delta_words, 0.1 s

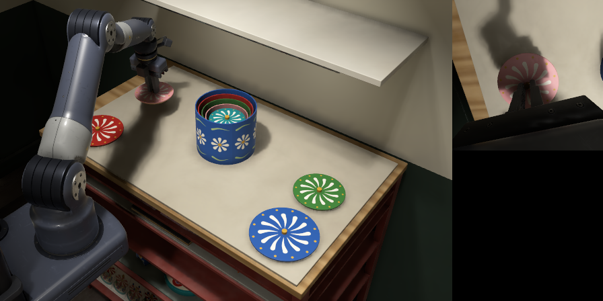R -237 937 1453, 6 99 10, 87 0 -48, 13. Base. Camera 1038, 0 64 77, 100 0 0

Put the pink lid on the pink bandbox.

R right 32 up 36 near 26 cw 2 tipright 1 close 6
